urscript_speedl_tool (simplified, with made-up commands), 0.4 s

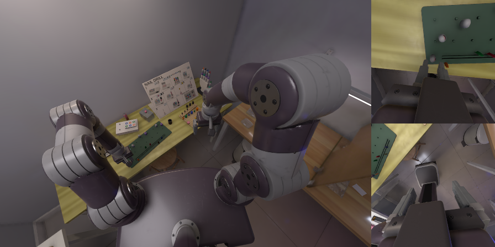R 97 558 322, 0 100 0, 99 0 14, 94. L -353 828 259, 0 100 0, 82 0 57, 26. Base. Camera 1673, 0 84 54, 100 0 0

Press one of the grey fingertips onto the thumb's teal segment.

right: speedl(in_tool([0.000, 0.000, 0.000, 0.00, 0.00, 0.00]), a=5)
right: rq_move(0)
left: speedl(in_tool([0.001, -0.002, 0.072, 0.00, -0.01, -0.11]), a=5)
left: rq_move(185)
set_base([0.000, 0.000, 0.000])
